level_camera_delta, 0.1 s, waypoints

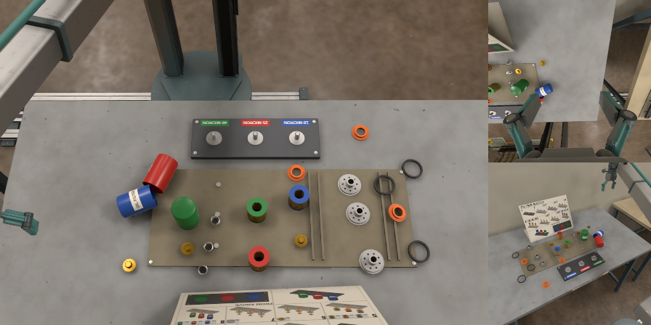R -443 837 260, 0 100 0, -100 0 0, 96. Base. Camera 1167, -2 91 42, 100 2 0

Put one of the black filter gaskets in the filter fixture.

R499501499500500500500 B501551500
